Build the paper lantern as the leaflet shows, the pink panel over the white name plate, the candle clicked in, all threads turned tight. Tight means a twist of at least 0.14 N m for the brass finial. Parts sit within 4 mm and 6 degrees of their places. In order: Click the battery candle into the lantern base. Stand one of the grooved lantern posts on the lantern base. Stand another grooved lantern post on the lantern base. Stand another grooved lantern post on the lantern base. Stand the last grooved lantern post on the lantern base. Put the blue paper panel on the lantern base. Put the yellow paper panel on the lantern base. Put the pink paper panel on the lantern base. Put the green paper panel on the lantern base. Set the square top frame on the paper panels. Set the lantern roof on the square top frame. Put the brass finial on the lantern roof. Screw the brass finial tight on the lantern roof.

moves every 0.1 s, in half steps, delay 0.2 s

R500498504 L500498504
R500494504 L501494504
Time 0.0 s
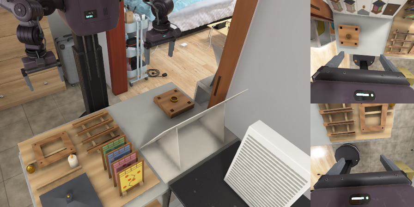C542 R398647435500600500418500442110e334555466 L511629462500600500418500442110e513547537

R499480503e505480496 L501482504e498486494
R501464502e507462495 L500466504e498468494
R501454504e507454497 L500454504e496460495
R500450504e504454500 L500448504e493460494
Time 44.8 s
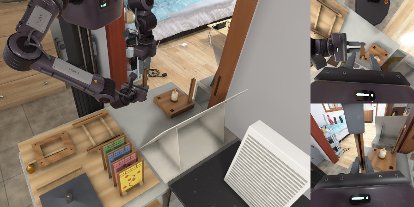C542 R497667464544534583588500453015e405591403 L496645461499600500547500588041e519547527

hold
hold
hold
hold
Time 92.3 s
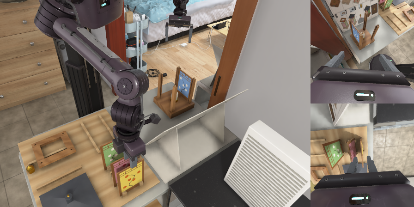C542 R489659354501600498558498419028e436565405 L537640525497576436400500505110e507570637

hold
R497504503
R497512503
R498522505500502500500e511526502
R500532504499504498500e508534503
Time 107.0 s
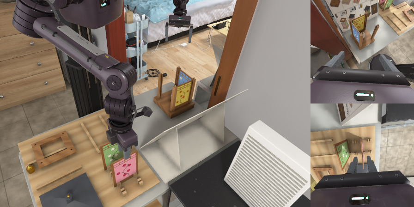C542 R483662363502600498557497418028e423563401 L537640525497577436400500505110e507570637

R498534501500500500472
R499526503
R499516503
hold
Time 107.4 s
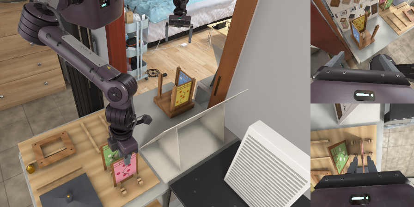C542 R483670363501600498557498418028e424568401 L537640525497577436400500505110e507571637

hold
hold
hold
hold
R497488503
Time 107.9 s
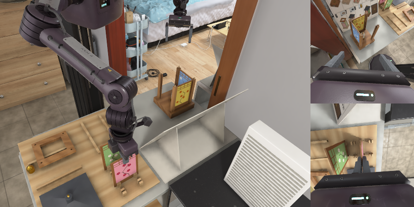C542 R483671363502600498557497418003e425569402 L537640525497577436400500505110e507571637

R497474503
R499456503
R499442503
R499426503
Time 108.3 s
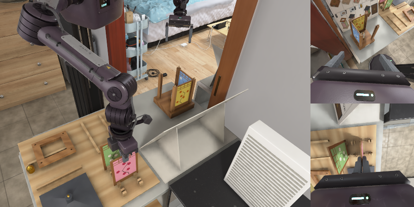C542 R483668363502600498557497418003e424568401 L537640525497577436400500505110e507571637

R498416505
R501416515
R508422527
R516430547e500468504
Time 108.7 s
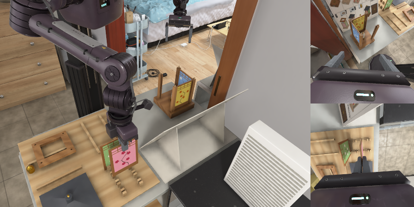C542 R483651364502600498557497418003e420562401 L537640525497576436400500505110e507571637

R522438571e507462506
R530446591e510458509
R535454604e519458512
R535458611e527456515
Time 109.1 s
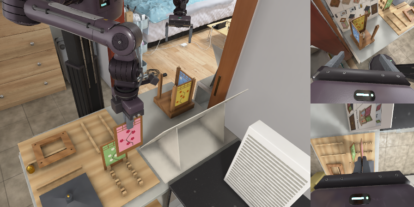C542 R487637376502600498557497418003e418555402 L537640525497577436400500505110e507570637

R536462613503500501500e534460517
R539468614e542460520
R539474614e545462524
R539474614e551464528
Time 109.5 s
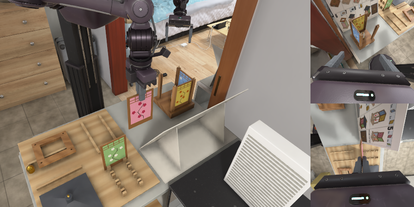C542 R496628400501600498557498418003e422546405 L537640525497576436400500505110e507570637

R539474614e555462533
R537476614e558468536
R537476614e561468543
R539478614503500501500e564468551
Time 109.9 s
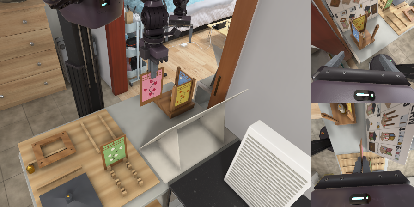C542 R505622425501600498557498418003e432537411 L537640525497576436400500505110e507570637

R539478614e565476553
R537482614e567488552
R537488614502498499500e568494556
R538494612e568500560
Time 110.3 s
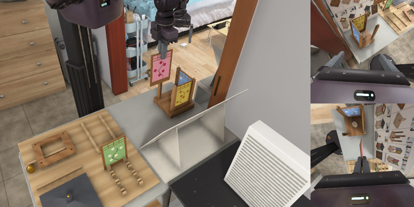C542 R514618451500600499557499418003e445530422 L537640525497576436400500505110e507570637

R535498609e560496569
R529506594502500499500e550492571
R524516574e543502557
R515522550e535514536
